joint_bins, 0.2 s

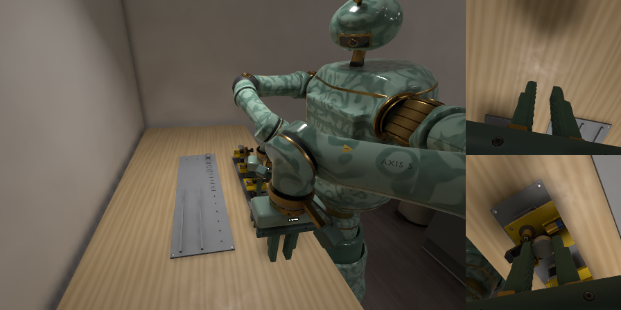R joints 103 -9 -101 90 -115 94 -4, 377 118 84, 0 0 -100, 96 -28 0, 23. L joints 125 73 -115 115 129 -103 -17, 429 366 147, 0 -1 -100, 100 0 0, 18. Torso joints 282. Base. Camera 567 620 495, -16 -87 -47, -99 17 1

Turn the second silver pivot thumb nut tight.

122 129 134 128 118 137 213 1 128 128 128 128 128 128 128 43 128 128 128 128
